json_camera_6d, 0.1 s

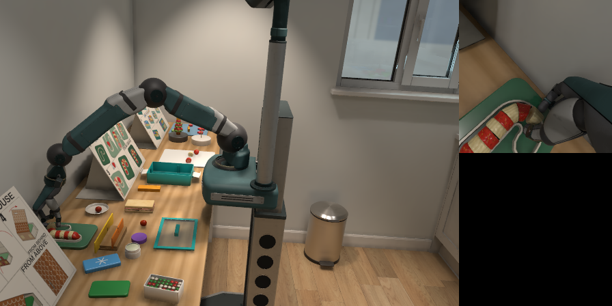R -571 235 1306, 35 89 31, -93 36 1, 2, tips 16 43 124, 16 77 108, 6 44 75. Base. Camera 1621, 6 -93 -36
{"arm": {"position": [-0.571, 0.235, 1.306], "rotation": [0.104, 0.293, -0.950, -0.933, 0.361, 0.009], "gripper": 0.002, "thumb": [0.016, 0.043, 0.124], "index": [0.016, 0.077, 0.108], "middle": [0.006, 0.044, 0.075]}, "base": [0.000, 0.000, 0.000]}

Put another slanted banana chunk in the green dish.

{"arm": {"position": [-0.571, 0.240, 1.307], "rotation": [0.104, 0.293, -0.951, -0.933, 0.361, 0.009], "gripper": 0.000, "thumb": [0.017, 0.051, 0.121], "index": [0.016, 0.074, 0.107], "middle": [0.006, 0.044, 0.075]}, "base": [0.000, 0.000, 0.000]}
